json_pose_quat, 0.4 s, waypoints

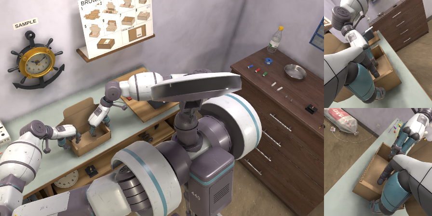R 616 11 23, 0 -5 -100, -4 100 -5, 33, tips 22 19 153, 22 89 153, 8 56 79. L 605 172 54, 1 -19 -98, -2 98 -19, 17, tips 21 -32 153, 23 -83 155, 8 -56 97. Base. Camera -292 508 1367, 47 -49 -74, -63 -77 11
{"right": {"position": [0.616, 0.011, 0.023], "rotation": [0.000, -0.021, 1.000, -0.023], "gripper": 0.033, "thumb": [0.022, 0.019, 0.153], "index": [0.022, 0.089, 0.153], "middle": [0.008, 0.056, 0.079]}, "left": {"position": [0.605, 0.172, 0.054], "rotation": [0.004, -0.011, 0.995, -0.094], "gripper": 0.017, "thumb": [0.021, -0.032, 0.153], "index": [0.023, -0.083, 0.155], "middle": [0.008, -0.056, 0.097]}, "base": [0.000, 0.000, 0.000]}

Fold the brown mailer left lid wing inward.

{"right": {"position": [0.616, 0.006, 0.001], "rotation": [-0.002, -0.021, 0.999, -0.046], "gripper": 0.018, "thumb": [0.023, 0.035, 0.152], "index": [0.023, 0.082, 0.153], "middle": [0.008, 0.055, 0.079]}, "left": {"position": [0.620, 0.230, 0.105], "rotation": [0.003, -0.004, 0.986, -0.166], "gripper": 0.016, "index": [0.023, -0.082, 0.155], "middle": [0.008, -0.056, 0.095]}, "base": [0.000, 0.000, 0.001]}
